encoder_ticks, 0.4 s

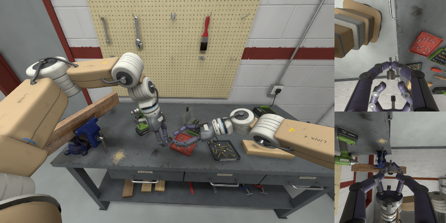R joints 99 -4 -127 60 19 47 12, 405 160 289, -30 85 -43, -94 -33 1, 26, tips 0 -22 145, 0 21 146. L joints 110 43 -94 112 -74 18 3, 389 199 260, 9 -31 -95, 94 33 -2, 1, tips 0 10 145, 0 -7 146. Torso joints 559. Camera 99 42 627, 74 38 -55, 45 -89 0
3178,2004,608,2727,2259,2582,2181,26,0,-22,145,0,21,146,3304,2537,980,3325,1203,2250,2086,1,0,10,145,0,-7,146,559

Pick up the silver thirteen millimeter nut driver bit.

3149,1977,613,2708,2259,2561,2167,25,0,-22,146,0,22,147,3304,2537,980,3325,1203,2250,2086,0,0,0,141,0,7,140,559
